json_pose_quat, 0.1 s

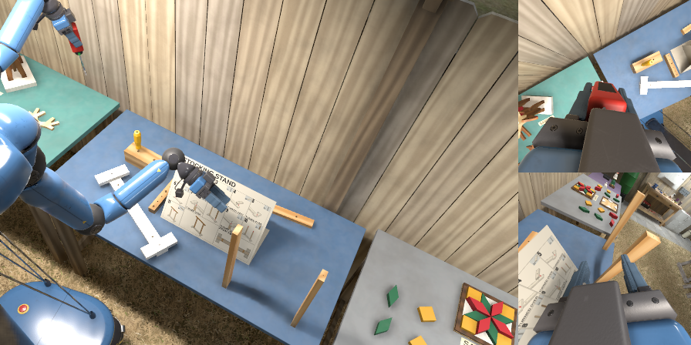R 383 -648 363, -20 -88 -42, -84 -6 53, 60. L 781 82 526, 31 -23 -92, -76 -64 -9, 46. Base. Camera -415 -807 1544, 63 5 -77, 26 -95 15
{"right": {"position": [0.383, -0.648, 0.363], "rotation": [0.503, 0.704, -0.464, 0.188], "gripper": 0.060}, "left": {"position": [0.781, 0.082, 0.526], "rotation": [0.040, 0.886, -0.420, 0.192], "gripper": 0.046}, "base": [0.000, 0.000, 0.000]}

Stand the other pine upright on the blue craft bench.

{"right": {"position": [0.382, -0.648, 0.364]}, "left": {"position": [0.781, 0.082, 0.529], "rotation": [0.040, 0.886, -0.420, 0.193], "gripper": 0.036}}
